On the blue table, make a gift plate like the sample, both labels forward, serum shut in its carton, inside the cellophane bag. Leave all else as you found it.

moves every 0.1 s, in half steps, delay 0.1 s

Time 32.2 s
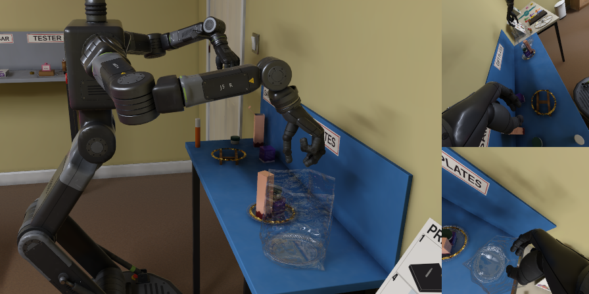C520 R549601514486599499599514508028t515525624i523569625m506568625r490540566l479539560e456562500 L509593701500600500448500585015t515468625i524438625m506439625r490460566l479461560e434568757

R472496606498478501500
R472500614498476501500m500499500e508502503
R472506614500474500500
R472510614501472502500
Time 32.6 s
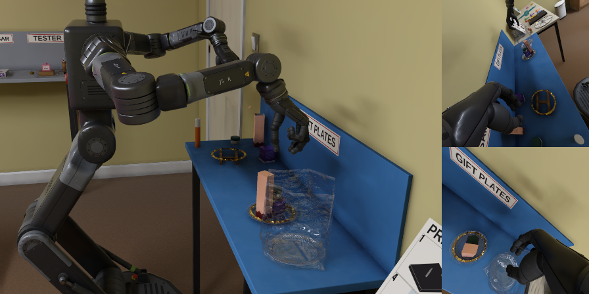C520 R543602539486599495595515527027t515526624i523568625m506568625r490540566l479539560e457562501 L509593701500600500448500585015t515468625i524438625m506439625r490460566l479461560e434568757

R470516613501472502500
R472524614501470502500t500504499i500497499m500498499r500500499l500500499
R473528610500470500500t500501500i500499500m500499500r500500501l500499500
R472532609500470500500t500503500i500498500m500498500r500500499l500500499
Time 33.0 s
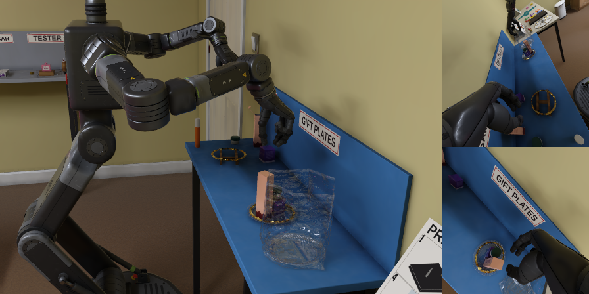C520 R537607562487599492587515546023t515528624i523566625m506566625r490540566l479539559e463568505 L509593701500600500448500585015t515468625i524438625m506439625r490460566l479461560e434568757

R472536609501470502500t500500501i500500501m500500501r500500501l500500501
R472538609501470502500t500503500i500499500m500499500r500500499l500500499
R472538606500470500500t500501500r500500501l500500501
R471538607500468500500t500499500
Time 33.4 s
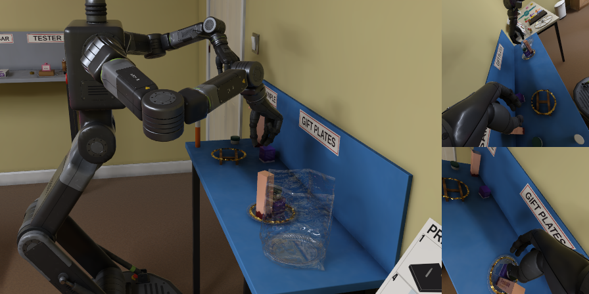C520 R532614581488599490577516562021t515529624i523566626m506566625r490540566l478539559e470575510 L509593701500600500448500585015t515468625i524438625m506439625r490460566l479461560e434568757

R471538607500468500500t500499500
R472536606500470500500
R472538606500470500500t500501500l501500500e542534564
R474538607500468500500t499500500
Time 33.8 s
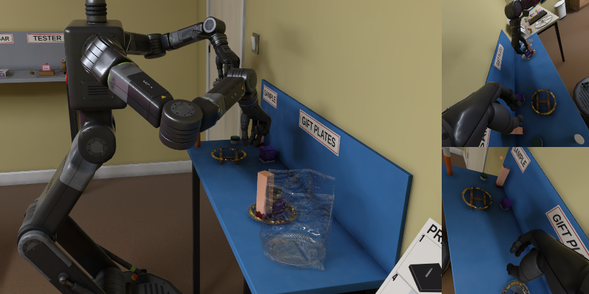C520 R527622603490599487561517577021t515529624i523565625m506565625r490540567l478539560e478584522 L509593701500600500448500585015t515468625i524438625m506439625r490460566l479461560e434568757

R474536604500468500500t500501500
R472538606500468500500i500499500m500499500
R471538604500470500500i501500500m500501500
R471538607500470500500t500504499i500498500m500498500r500500498l500500499
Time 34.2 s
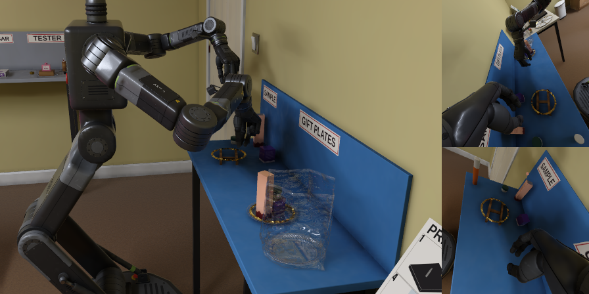C520 R521631626493598484542517589020t515530624i523565625m506565625r490540567l479539560e486590538 L509593701500600500448500585015t515468625i524438625m506439625r490460566l479461560e434568757

R471536604502470499500t500499500i500501500m500501500r500500499
R473538603502470499500t500504499i500498499m500498499
R473538603500470500500t500499500i500499500m500499500
R475534593500472500500t500503500i500498500m500498500
